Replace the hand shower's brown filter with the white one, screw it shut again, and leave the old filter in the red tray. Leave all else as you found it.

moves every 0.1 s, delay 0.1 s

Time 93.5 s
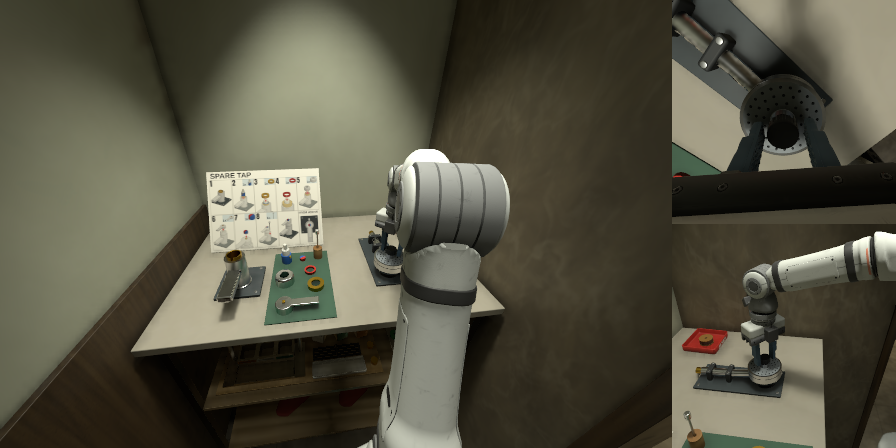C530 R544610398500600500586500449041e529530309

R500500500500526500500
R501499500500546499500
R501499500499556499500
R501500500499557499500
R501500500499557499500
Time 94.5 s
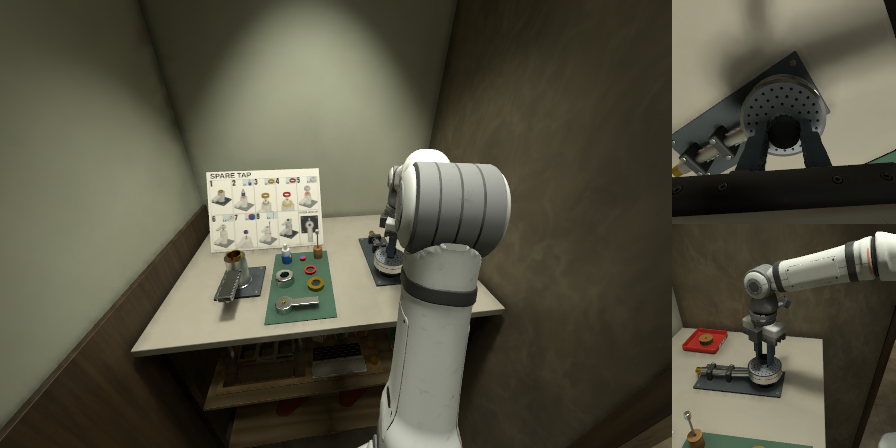C530 R544610398500600501456501410031e529529308

R501500500498557500500
R501500500499557500500
R501500500499556500500
R501500500499556500500
R501500500499557500500
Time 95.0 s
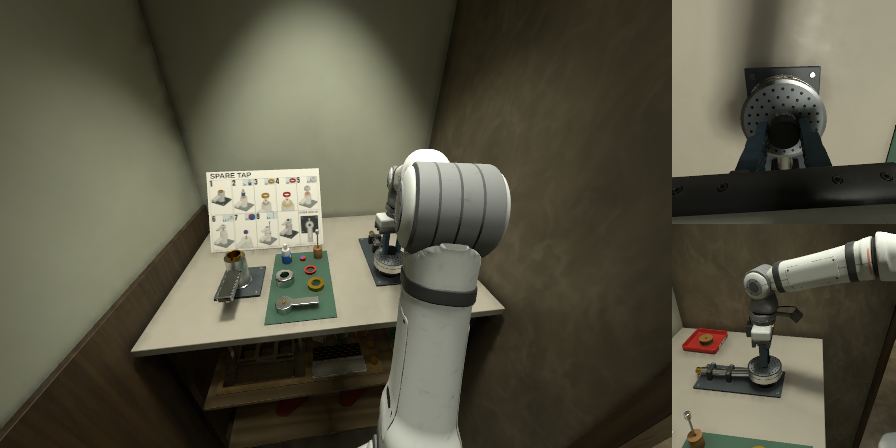C530 R544610398500600501400500491031e529529308

R501500500499557500500
R501500500499557500500
R501500500499557499500
R501500500499557499500
R501500500499557499500
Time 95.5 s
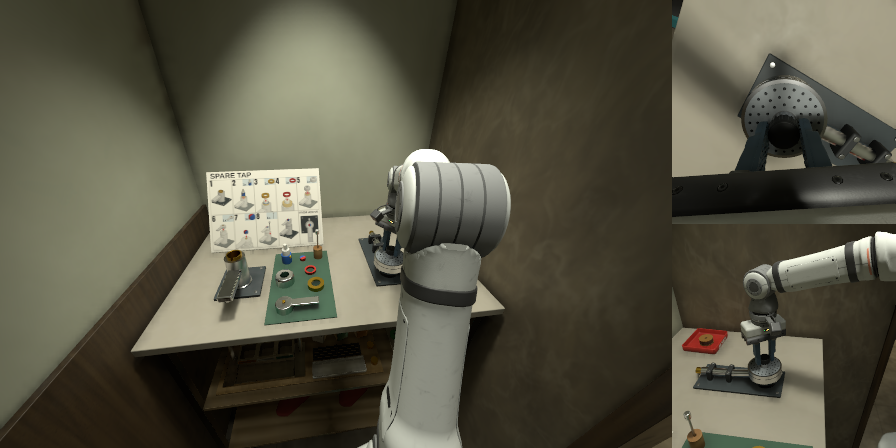C530 R544610398500600501440499580031e529530308

R501500500498557499500
R501500500498557499500
R501500500498556499500
R501500500499556499500
R501500500499557500500
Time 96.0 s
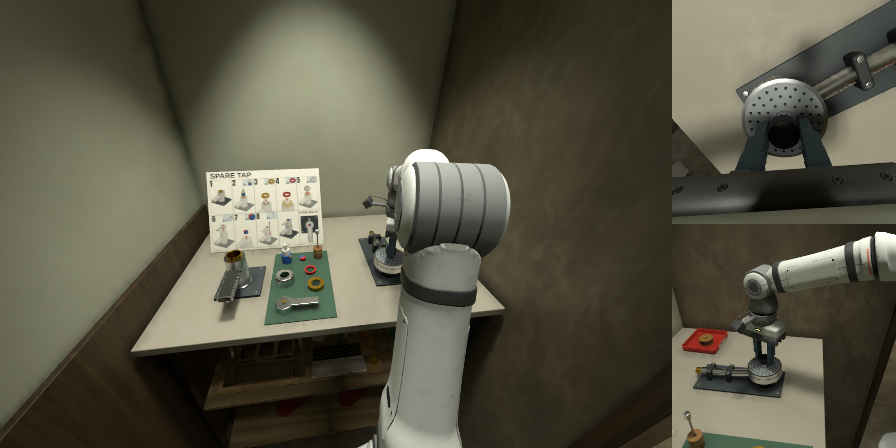C530 R544610398500600501537499593031e529530308

R501500499498557500500
R501500499498557500500
R501500499498553500500
R501500499499534500500
R501500499499513500500
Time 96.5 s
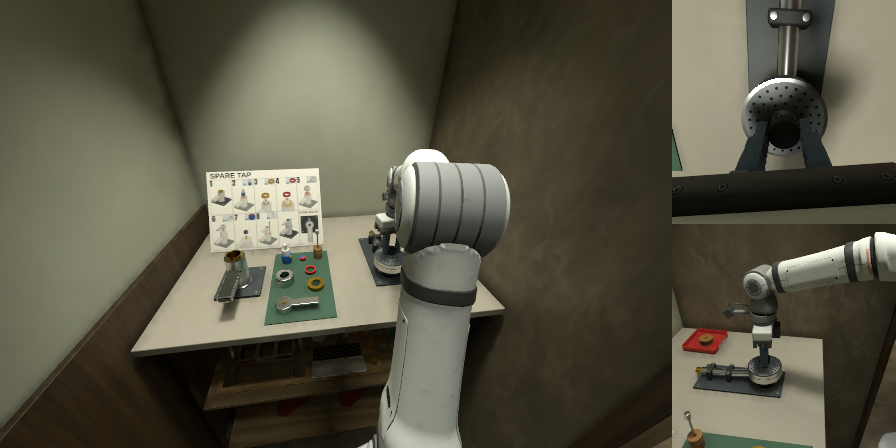C530 R544610398500600501598500518031e529530308

hold
hold
R500500500500500500500
hold
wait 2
R501500500500496500510
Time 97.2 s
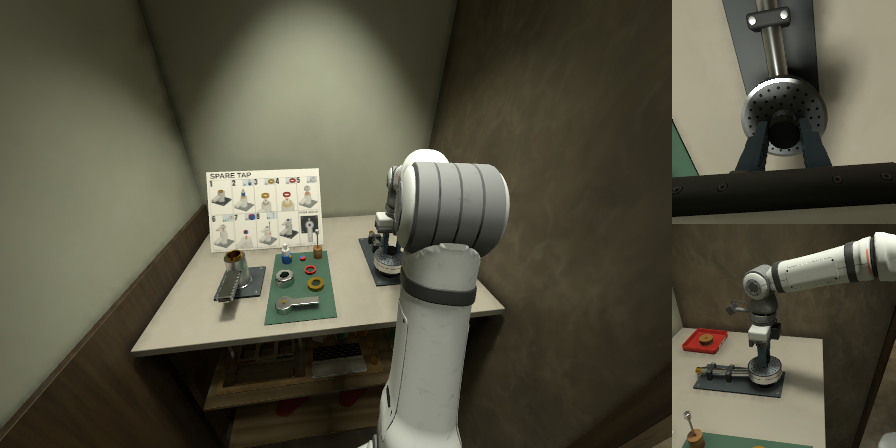C530 R544610398500600501600500506031e529530309

R501500499499489500500
R501500499500471501500
R501500500500454501500
R500499500500445500500
R499500500500443500500
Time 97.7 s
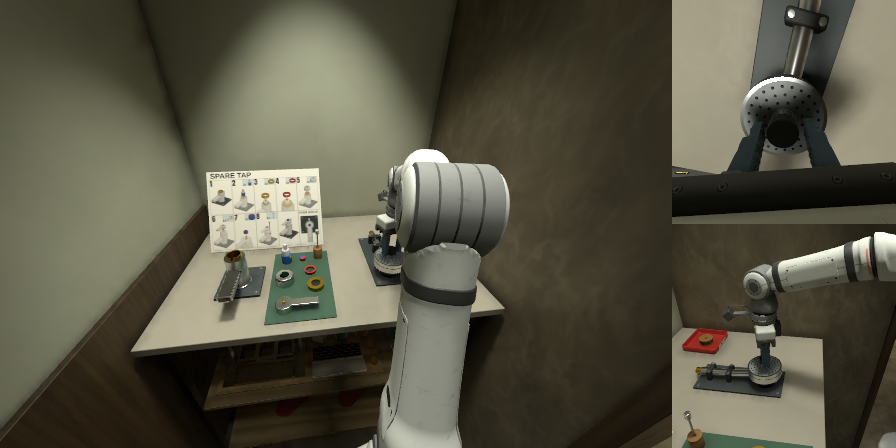C530 R544610398500600500586500552041e529530309

R500500500501443501500
R500500500501443501500
R500499500500444501500
R500499500500444501500
R500500500501443501500
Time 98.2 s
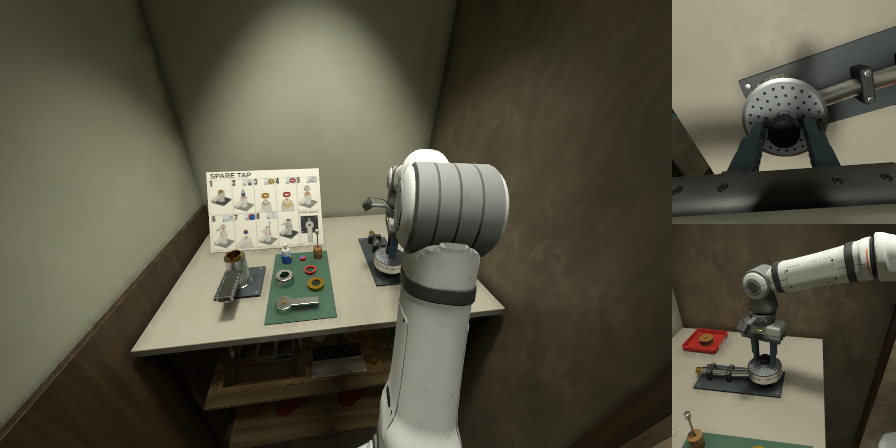C530 R544610398500600500500500600041e529530309

R500500500501443501500
R500500500501443500500
R500500500500443500500
R500500499500443500500
R500500500500444501500
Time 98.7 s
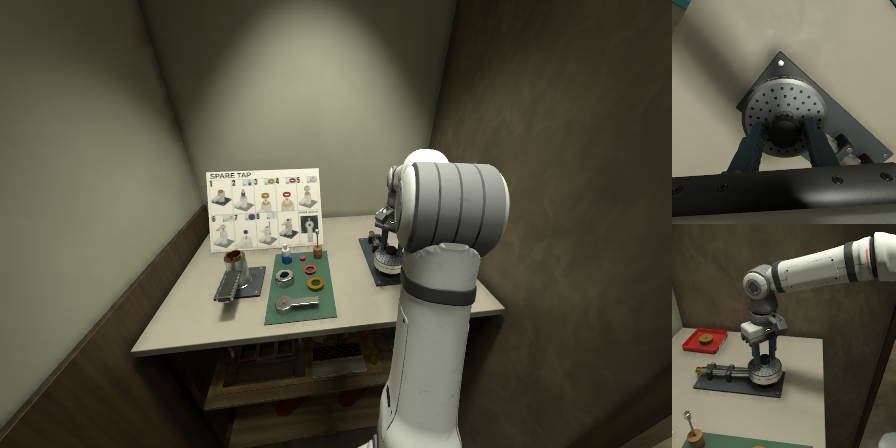C530 R544610398500600500415500552041e529530309

R500500500501444501500
R500500500501443501500
R500499500501443501500
R500499500500443500500
R500500500500443500500
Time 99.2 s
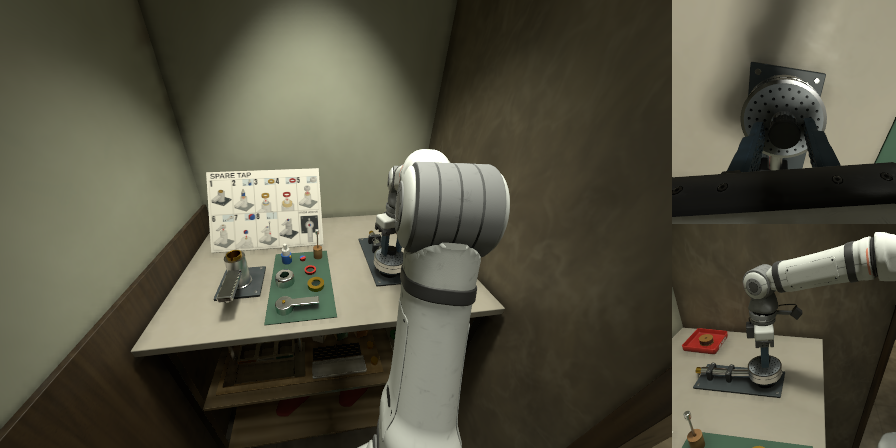C530 R544610398499600500411500454041e529530309

R500500500501443501500
R500500500501444501500
R500500499501444500500
R500500500501443500500
R500500500500443501500
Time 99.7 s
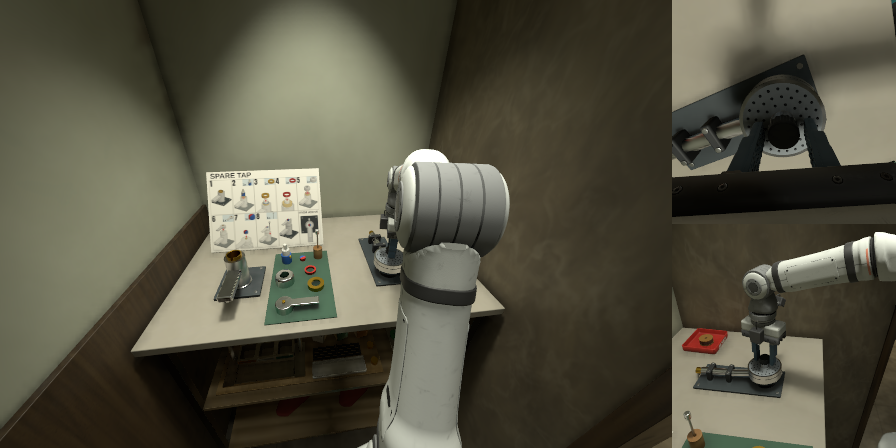C530 R544610398500600500492500400041e529530309

R500500500500443501500
R500500500501443501500
R500499500501443501500
R500499500501448500460
R500500500500470500500
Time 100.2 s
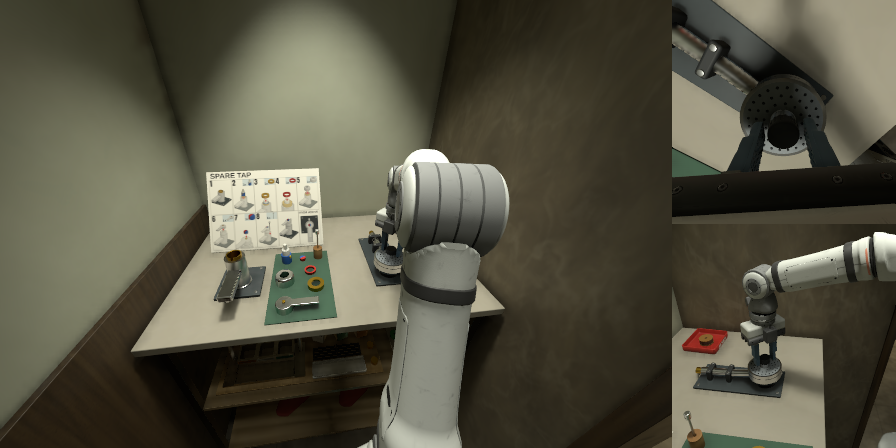C530 R544610398500600500581500442041e529530309

R500500499500497500500
R501500500500526500500
R501500500500546499500
R501500500499556499500
R501500500499557499500
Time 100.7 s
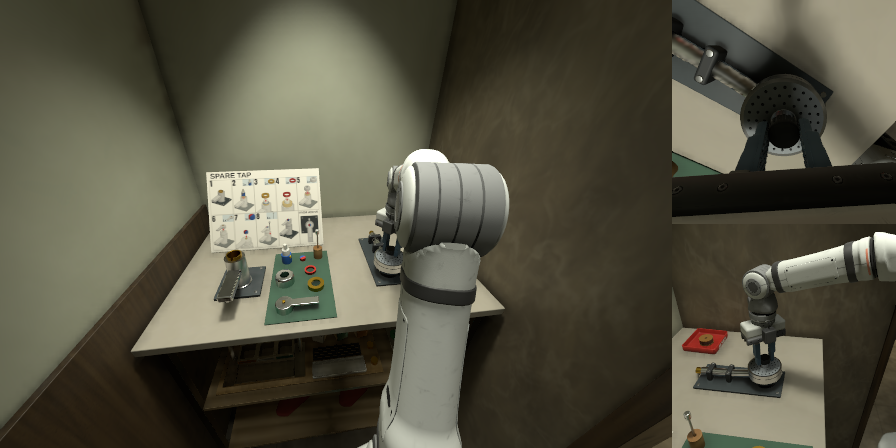C530 R544610398500600500562500422030e529530309

R501500500499557499500
R501500500499557499500
R501500500498557499500
R501500500498557499500
R501500500498557499500
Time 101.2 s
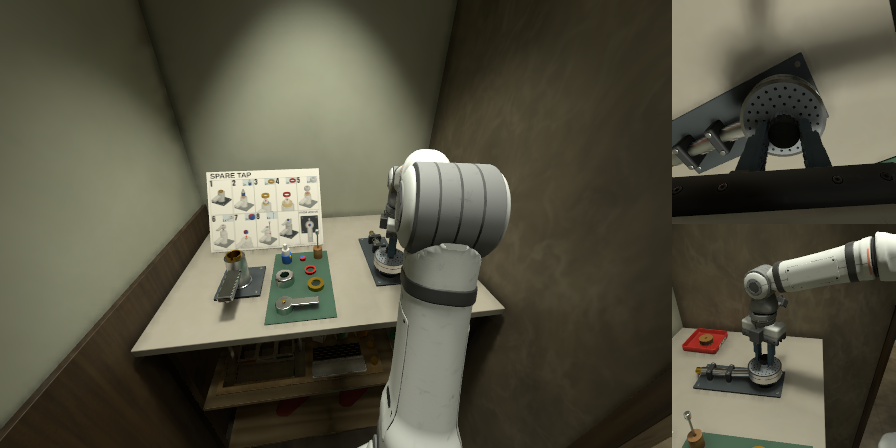C530 R544610398500600501465501406030e529530308

R501500500498557500500
R501500500498556500500
R501500500499556500500
R501500500499557500500
R501500500499557500500
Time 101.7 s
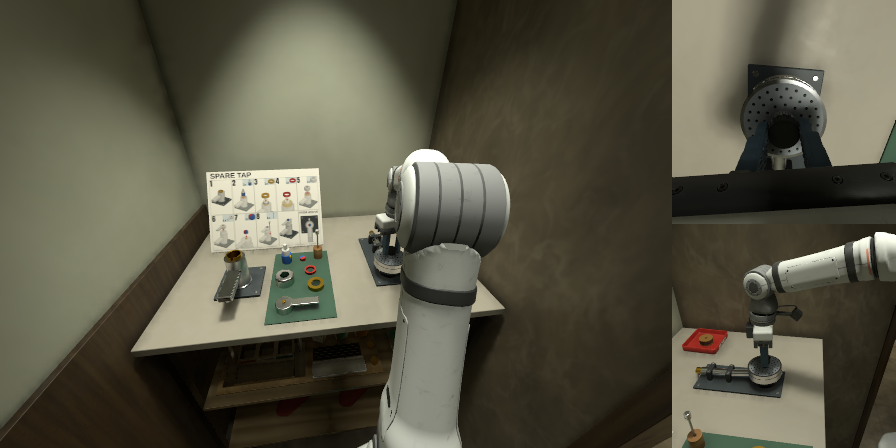C530 R544610398500600501402500480030e529530308

R501500500499557500500
R501500500499557500500
R501500500499557499500
R501500500499557499500
R501500500499557499500
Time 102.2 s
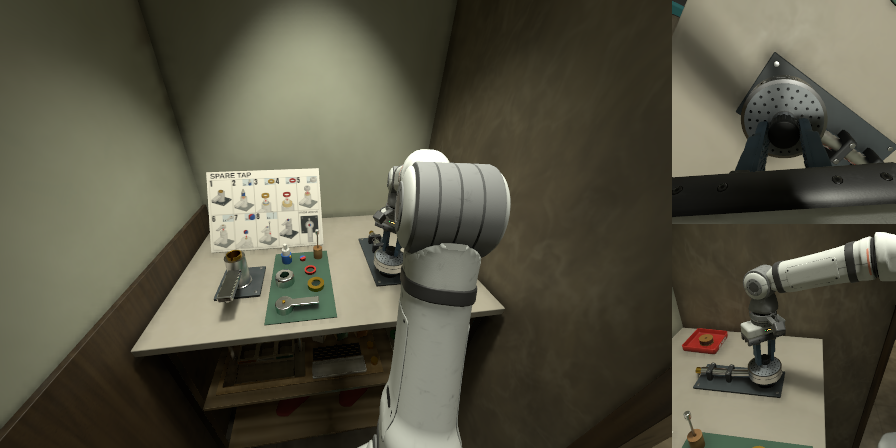C530 R544610398500600501432499574030e529530309

R501500500498557499500
R501500500498556499500
R501500500498556499500
R501500500498557499500
R501500500498557499500
